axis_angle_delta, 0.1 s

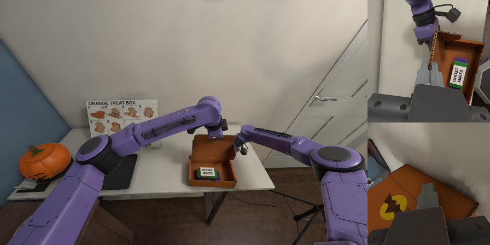R 547 -206 47, -20 76 -62, -4 -64 -77, 0. L 514 -176 243, 30 -40 -86, -93 6 -35, 5. Base. Camera 133 -3 646, 76 -3 -64, -4 -100 0

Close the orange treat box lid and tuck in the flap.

right position: 0.1 0.0 -0.1; rotation: 0.14 0.94 0.31 0.1
left position: -2.0 0.1 -1.5; rotation: -0.06 -1.00 -0.02 23.0; gripper: 0.0
base: 0.0 0.0 0.0
